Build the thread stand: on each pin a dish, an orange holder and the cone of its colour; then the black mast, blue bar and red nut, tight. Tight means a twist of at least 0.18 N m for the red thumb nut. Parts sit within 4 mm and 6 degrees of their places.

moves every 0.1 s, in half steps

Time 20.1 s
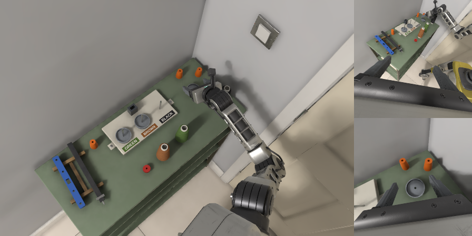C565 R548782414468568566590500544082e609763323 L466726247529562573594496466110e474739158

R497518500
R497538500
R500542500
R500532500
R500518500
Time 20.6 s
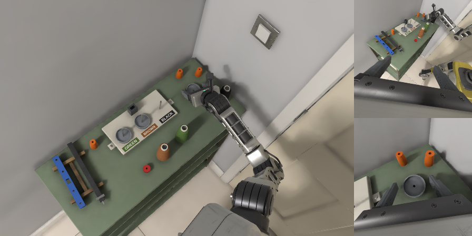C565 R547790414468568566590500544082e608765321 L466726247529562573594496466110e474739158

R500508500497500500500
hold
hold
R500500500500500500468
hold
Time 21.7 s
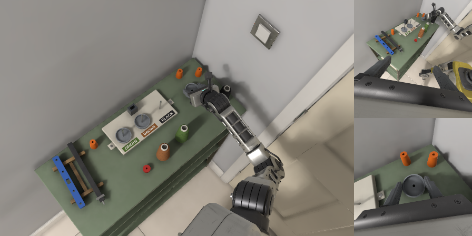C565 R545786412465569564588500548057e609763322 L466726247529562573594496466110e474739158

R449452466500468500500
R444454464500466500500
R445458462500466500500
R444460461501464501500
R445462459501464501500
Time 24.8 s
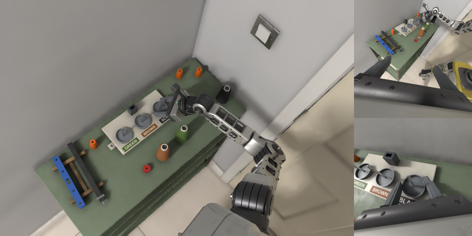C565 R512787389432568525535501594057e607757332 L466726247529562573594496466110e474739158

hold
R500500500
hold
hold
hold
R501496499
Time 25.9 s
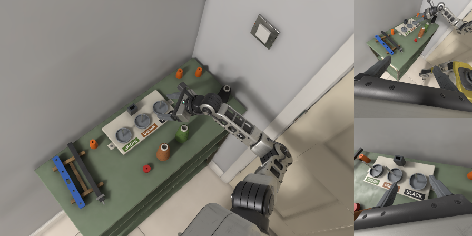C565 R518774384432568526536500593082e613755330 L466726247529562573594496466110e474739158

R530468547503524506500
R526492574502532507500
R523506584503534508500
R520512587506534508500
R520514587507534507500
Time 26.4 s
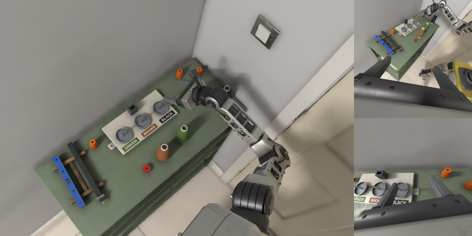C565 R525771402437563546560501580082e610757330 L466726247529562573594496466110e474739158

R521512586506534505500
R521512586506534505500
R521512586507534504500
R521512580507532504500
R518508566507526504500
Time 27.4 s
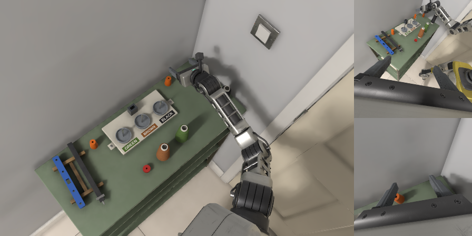C565 R532776432458555572586500551082e597760335 L466726247529562573594496466110e474739158

R499502499
R500500497
R509484487
R523464472
R533444457
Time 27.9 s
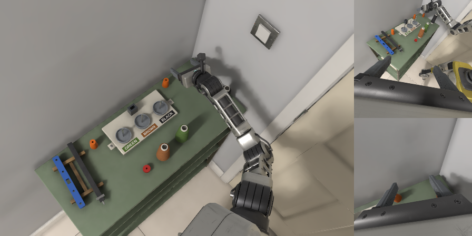C565 R535772429458555572586500551082e600760333 L466726247529562573594496466110e474739158

R536434444
R529440445
R520452455
R509474473500500500500
R503490491
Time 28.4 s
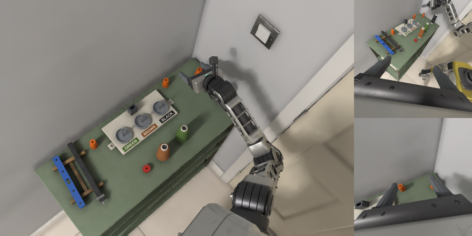C565 R541759416458555572586500551082e607760328 L466726247529562573594496466110e474739158

R500498500
hold
R497500500
R484504502
R468508505
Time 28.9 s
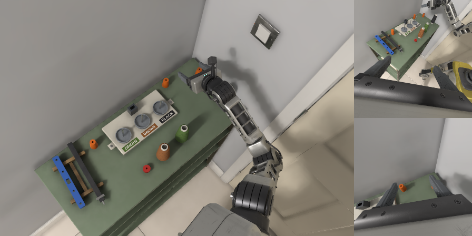C565 R539759417458555572586500551082e606760329 L466726247529562573594496466110e474739158

R448526509
R435546511
R432560511
R434562509
R445552506
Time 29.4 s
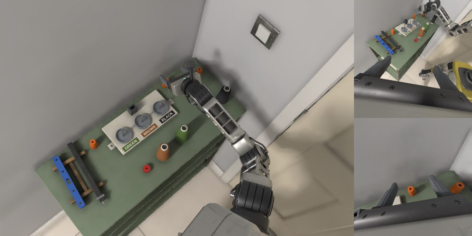C565 R522772419458555572586500551082e596763332 L466726247529562573594496466110e474739158

R459538506
R477522504
hold
hold
R501500499
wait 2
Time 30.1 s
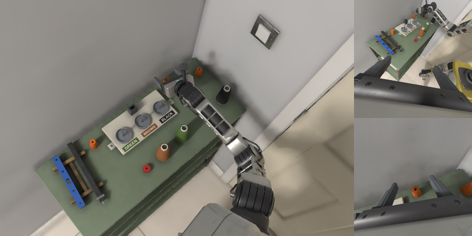C565 R518776420458555572586500551082e592765332 L466726247529562573594496466110e474739158

R500524500500500500468
R500548500e502508489
R500556500
R500544500
R499526499
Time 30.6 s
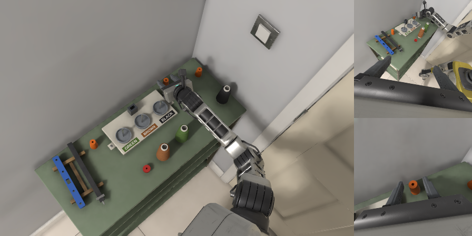C565 R518786420458555572586500551050e592767330 L466726247529562573594496466110e474739158

R500508500
hold
hold
hold
R500500500500500500465
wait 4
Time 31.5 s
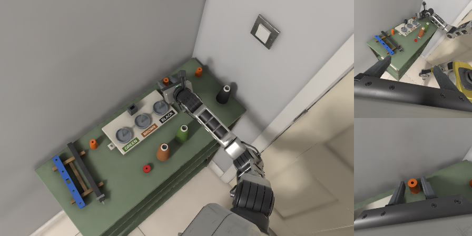C565 R518787420458555572586500551027e591767329 L466726247529562573594496466110e474739158

hold
R499496499500498500500
R497476489500488500500
R494452475500476500500
R489438454500458500500
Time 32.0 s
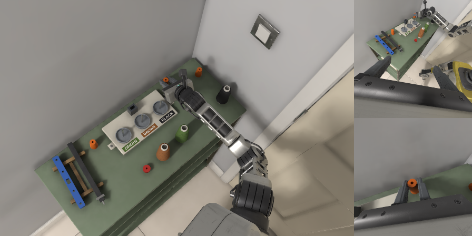C565 R517782417452555568582500558024e596764331 L466726247529562573594496466110e474739158

R484436435500442500500
R482438426500434500500
R482440423500432500500
R483444421500432500500
R486452424499436501500
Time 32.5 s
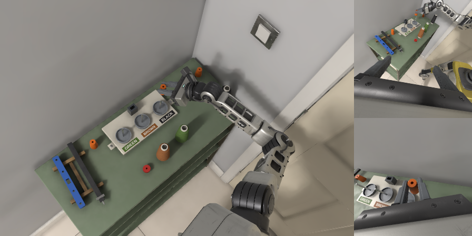C565 R513766398422555531537499593024e612746338 L466726247529562573594496466110e474739158

R490476441499448501500
R495500462500464503500
R497508480501482501500
R500504494500494500500
hold
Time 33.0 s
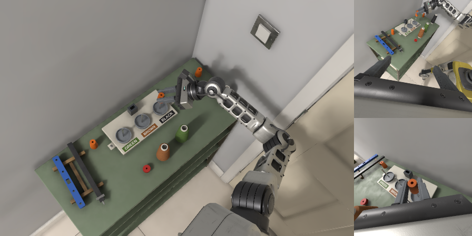C565 R512764389416554508509500600024e612745338 L466726247529562573594496466110e474739158

hold
R500512500
R500524500
R501532501
R501538501
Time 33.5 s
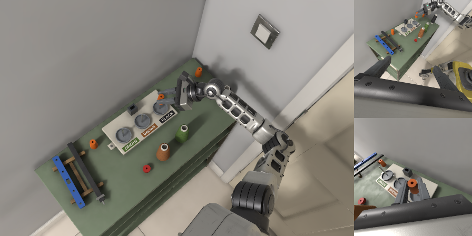C565 R512768389416554508509500600024e612747338 L466726247529562573594496466110e474739158

R500552500
R500566500500500497500
R500560500
R500542500500500500500
R500522500
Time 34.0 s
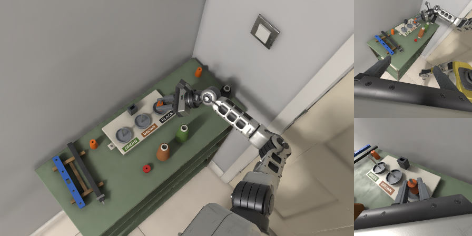C565 R512782389417555507509500600024e610751335 L466726247529562573594496466110e474739158

hold
hold
R500502500500500500526
hold
hold
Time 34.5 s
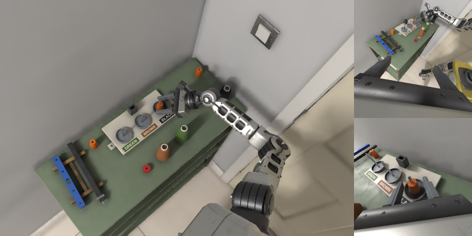C565 R512783389417555508509500600050e610752335 L466726247529562573594496466110e474739158

hold
R500496500
R500474500
R496448496500502497500
R477432484500504494500
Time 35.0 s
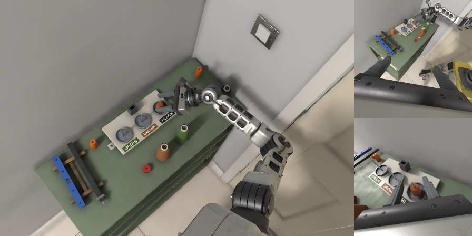C565 R511776388417556508510500599050e611749336 L466726247529562573594496466110e474739158

R454430470500508494500e497466530
R435444458498512493500e483464536
R423464450498514490500e469460545
R418478445497516489500e452456551
R418488445497516489500
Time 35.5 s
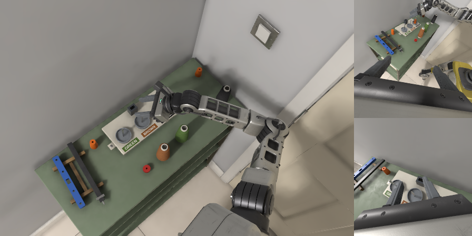C565 R492765376424563517521500598050e605739347 L466726247529562573594496466110e474739158

R429494453497516492500
R442500462496514493500
R449502466496512493500e437506518
R447500466497512492500e426542502
R439500460497512492500
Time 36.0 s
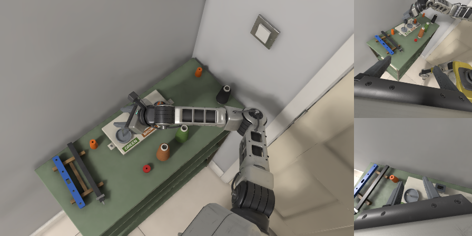C565 R476764365432569524533500594050e587737354 L466726247529562573594496466110e474739158

R431498454497512492500
R423500447495514490500
R420506445495514490500
R426528450494514492500
R442548459496512493500
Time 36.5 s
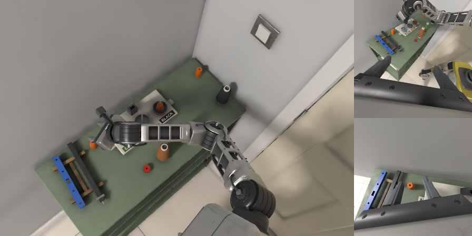C565 R456769352442576529545500589050e557750347 L466726247529562573594496466110e474739158

R467556477
R487548491
R497528497500500500500
hold
hold
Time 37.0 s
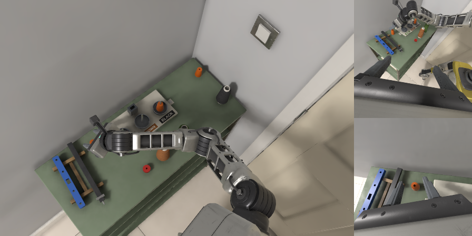C565 R453777350443577530547500588050e553754343 L466726247529562573594496466110e474739158

hold
hold
R500524500
R500550500
R500556500
R500544500
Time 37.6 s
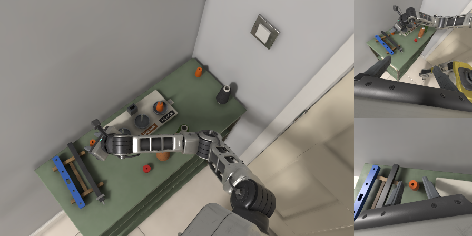C565 R453786350443577530547500588050e554756341 L466726247529562573594496466110e474739158

R501526499
hold
hold
hold
R500500500500500500465
hold
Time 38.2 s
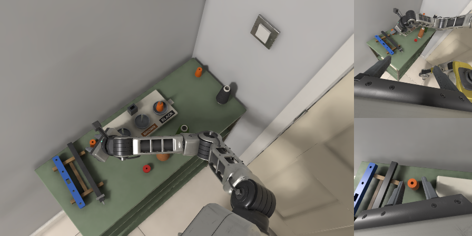C565 R453788350443577530547500588029e555757341 L466726247529562573594496466110e474739158

hold
hold
R504488501
R511470505500502500500
R527452512500506500500
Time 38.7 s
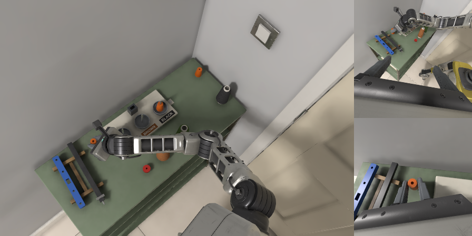C565 R454785350443577530547500588025e556756342 L466726247529562573594496466110e474739158

R546440516500510500500
R560436521500512500500
R566438523500512500500
R567442525499512499500
R569444526499514499500
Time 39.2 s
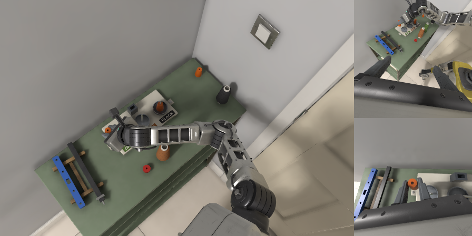C565 R469769356447577536556500583025e566749349 L466726247529562573594496466110e474739158

R562462522500512500500
R544488517500508500500
R526506510
R510506504500502500500
hold
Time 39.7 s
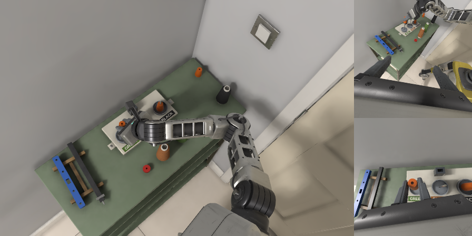C565 R480765359449577539561500579025e575744352 L466726247529562573594496466110e474739158

hold
R497510500
R497522500501500499500
R499532499
R500538500
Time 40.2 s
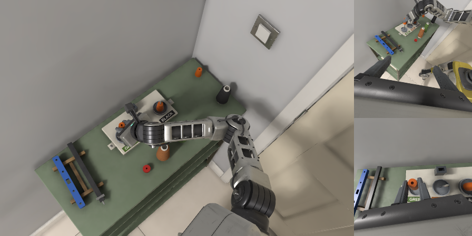C565 R479769359450577540561499579025e575746351 L466726247529562573594496466110e474739158

R500554500
R500566500
R500560500
R500542500
R500522500
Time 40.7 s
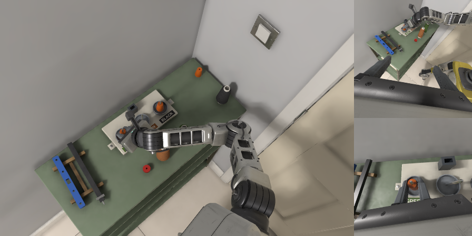C565 R480783359450577540561499579024e578750348 L466726247529562573594496466110e474739158

hold
hold
R500504500499500499526
hold
hold
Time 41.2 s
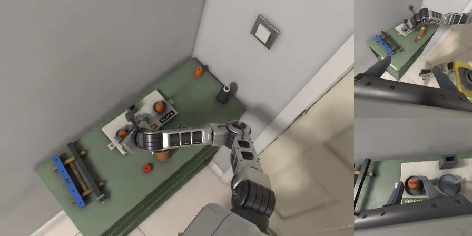C565 R479784359450577539561500579050e578750348 L466726247529562573594496466110e474739158

R500500500
R500494500
R500470500
R501442501
R506416505500502500500
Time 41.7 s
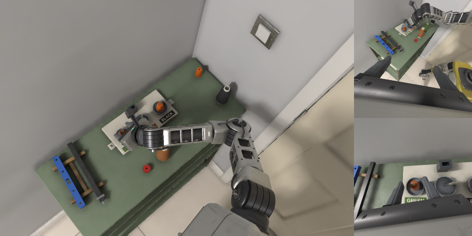C565 R480775359450577540562500579050e577748350 L466726247529562573594496466110e474739158

R515406514500506500500
R537422540501512501500
R560450565500518500500e552454518
R575480578500522500500e570456510
R579500580501524501500e575462502
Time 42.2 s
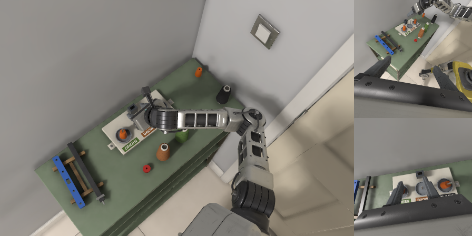C565 R494761374456576547573500569050e586737354 L466726247529562573594496466110e474739158

R579512580501524501500e568484489
R578516581500524500500
R579522582500526500500
R581524584503526500500
R582522582503524500500
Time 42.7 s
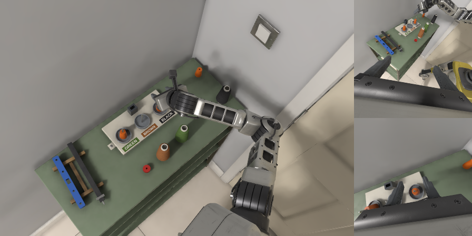C565 R515766396467576556586500551050e601740348 L466726247529562573594496466110e474739158

R580522581501524499500
R580522581500526500500
R579522580500526500500
R579522580503524500500
R579522580503524500500
